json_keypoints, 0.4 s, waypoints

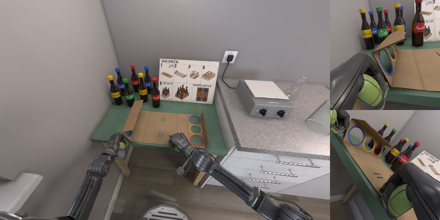R 460 16 10, 42 38 -82, 60 56 57, 0, tips 21 44 80, 17 50 125, 6 43 75, -10 40 66, -22 39 60. L 454 260 14, 57 -34 -74, -80 -43 -42, 0, tips 21 -44 80, 17 -49 125, 6 -43 75, -10 -40 66, -22 -39 60. Base. Head 6 45. Camera 98 9 627, 71 7 -70, 11 -99 0
{"right": {"points": [409.3, -30.5, 108.9, 453.5, 10.1, 4.4, 465.6, 21.3, 15.8], "thumb": [21.0, 44.1, 80.5], "index": [16.8, 50.4, 125.2], "middle": [5.8, 43.4, 74.8], "ring": [-10.1, 40.1, 66.4], "little": [-22.4, 38.6, 59.7]}, "left": {"points": [384.8, 300.7, 102.9, 445.8, 255.2, 9.5, 461.7, 263.9, 17.9], "thumb": [21.3, -43.9, 80.3], "index": [17.0, -48.8, 124.8], "middle": [6.1, -43.4, 74.5], "ring": [-10.1, -40.5, 65.9], "little": [-22.3, -38.6, 59.5]}, "base": [0.0, 0.0, 0.000], "head": [0.106, 0.784]}

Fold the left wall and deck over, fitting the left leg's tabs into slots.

{"right": {"points": [409.5, -28.8, 96.2, 451.9, 10.0, -9.7, 464.2, 21.4, 1.3], "thumb": [21.6, 44.5, 80.2], "index": [16.7, 50.8, 124.3], "middle": [5.7, 43.1, 75.4], "ring": [-10.1, 40.1, 66.3], "little": [-22.4, 38.4, 59.3]}, "left": {"points": [387.0, 290.3, 111.6, 447.9, 244.8, 18.2, 463.9, 253.5, 26.5], "thumb": [21.3, -44.0, 80.3], "index": [16.7, -48.6, 124.4], "middle": [6.1, -43.4, 74.4], "ring": [-10.1, -39.7, 66.3]}}
